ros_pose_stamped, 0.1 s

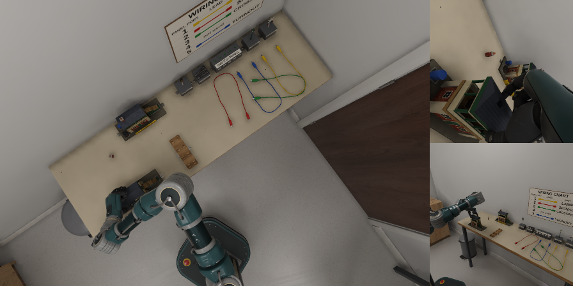R 521 -184 118, -19 -50 -85, 92 -38 2, 35, tips 14 13 125, 15 82 126, 6 45 63, -10 42 56, -22 41 51. Base. Camera 276 -451 1277, 6 -9 -99, -84 -54 0
pose: {position: {x: 0.5212, y: -0.1844, z: 0.1183}, orientation: {x: 0.800, y: 0.532, z: -0.224, w: 0.162}}
gripper: {position: 0.0354}
thumb: {thumb_x: 0.0143, thumb_y: 0.0129, thumb_z: 0.1246}
index: {index_x: 0.0150, index_y: 0.0818, index_z: 0.1255}
middle: {middle_x: 0.0061, middle_y: 0.0449, middle_z: 0.0626}
ring: {ring_x: -0.0096, ring_y: 0.0420, ring_z: 0.0562}
little: {little_x: -0.0217, little_y: 0.0415, little_z: 0.0510}
base: {forward: 0.0000, left: 0.0000, turn_left: 0.000}

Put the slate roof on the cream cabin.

pose: {position: {x: 0.5212, y: -0.1848, z: 0.1172}, orientation: {x: 0.801, y: 0.532, z: -0.224, w: 0.162}}
gripper: {position: 0.0287}
thumb: {thumb_x: 0.0148, thumb_y: 0.0130, thumb_z: 0.1245}
index: {index_x: 0.0149, index_y: 0.0808, index_z: 0.1255}
middle: {middle_x: 0.0061, middle_y: 0.0449, middle_z: 0.0625}
ring: {ring_x: -0.0102, ring_y: 0.0426, ring_z: 0.0556}
little: {little_x: -0.0214, little_y: 0.0415, little_z: 0.0509}
base: {forward: 0.0001, left: -0.0002, turn_left: 0.000}
